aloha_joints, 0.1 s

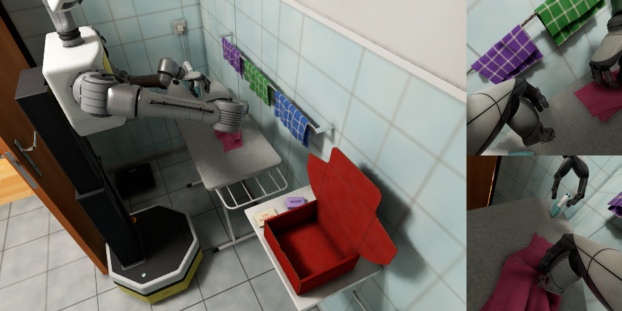R joints 67 31 -95 90 89 -24 -25, 573 40 37, 0 6 -100, 1 100 6, 9, tips 16 35 134, 25 60 136, 6 61 135, -11 61 131. L joints 3 39 -34 132 -3 -75 51, 516 252 148, 20 0 -98, -98 0 -20, 43, tips 14 -21 134, 25 -81 135, 7 -80 135, -11 -81 131. Torso joints 897. Base. Camera 184 -1079 999, 24 67 -70, 92 -39 -6
[0.051, 0.686, -0.586, 2.298, -0.044, -1.305, 0.888, 0.41, 0.014, -0.021, 0.134, 0.025, -0.081, 0.135, 0.007, -0.080, 0.135, -0.011, -0.081, 0.131, 1.176, 0.535, -1.664, 1.566, 1.560, -0.425, -0.441, 0.09, 0.016, 0.035, 0.134, 0.025, 0.060, 0.136, 0.006, 0.061, 0.135, -0.011, 0.061, 0.131, 0.897, 0.000, 0.000, 0.000]

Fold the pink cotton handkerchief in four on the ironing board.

[0.053, 0.686, -0.585, 2.296, -0.041, -1.304, 0.888, 0.41, 0.014, -0.022, 0.134, 0.025, -0.080, 0.135, 0.007, -0.080, 0.135, -0.011, -0.081, 0.131, 1.176, 0.525, -1.676, 1.560, 1.534, -0.419, -0.420, 0.03, 0.016, 0.036, 0.134, 0.025, 0.055, 0.136, 0.006, 0.056, 0.135, -0.011, 0.056, 0.131, 0.896, 0.000, 0.000, 0.000]
